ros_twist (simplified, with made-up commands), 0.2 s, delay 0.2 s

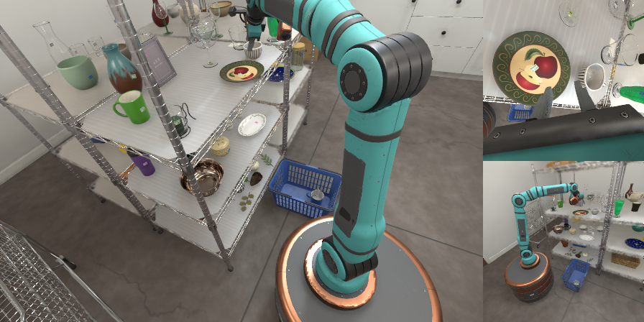R 645 -513 1078, 42 -32 -85, 43 -75 50, 42. Camera 159 390 1450, 39 -57 -73, -88 -46 -11

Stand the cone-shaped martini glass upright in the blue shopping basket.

twist: {linear: {x: 0.214, y: 0.023, z: 0.079}, angular: {x: -0.24, y: 0.07, z: 0.44}}
gripper: {position: 0.042}
